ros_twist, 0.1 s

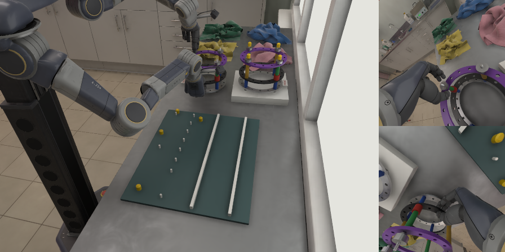R 496 211 52, 12 94 -31, -4 -30 -95, 0, tips 15 39 124, 24 53 126, 6 53 126, -10 43 56, -22 42 51. L 459 359 142, 0 0 -100, -1 -100 0, 35, tips 16 -22 125, 23 -72 126, 6 -72 126, -10 -40 66, -21 -40 59. Base. Camera 548 -823 641, -9 78 -62, 100 8 -4

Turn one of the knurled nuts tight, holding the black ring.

right_twist: {linear: {x: 0.000, y: 0.000, z: 0.000}, angular: {x: 0.00, y: 0.00, z: 0.00}}
right_gripper: {position: 0.000}
right_thumb: {thumb_x: 0.000, thumb_y: 0.000, thumb_z: 0.000}
right_index: {index_x: 0.000, index_y: 0.000, index_z: 0.000}
right_middle: {middle_x: 0.000, middle_y: 0.000, middle_z: 0.000}
right_ring: {ring_x: 0.000, ring_y: 0.000, ring_z: 0.000}
right_little: {little_x: 0.000, little_y: 0.000, little_z: 0.000}
left_twist: {linear: {x: -0.005, y: -0.001, z: -0.003}, angular: {x: 0.01, y: -0.03, z: 0.05}}
left_gripper: {position: 0.035}
left_thumb: {thumb_x: 0.000, thumb_y: 0.000, thumb_z: 0.000}
left_index: {index_x: 0.000, index_y: 0.000, index_z: 0.000}
left_middle: {middle_x: 0.000, middle_y: 0.000, middle_z: 0.000}
left_ring: {ring_x: 0.000, ring_y: 0.000, ring_z: 0.000}
left_little: {little_x: 0.000, little_y: 0.000, little_z: 0.000}
cmd_vel: {linear: {x: 0.000, y: 0.000}, angular: {z: 0.00}}
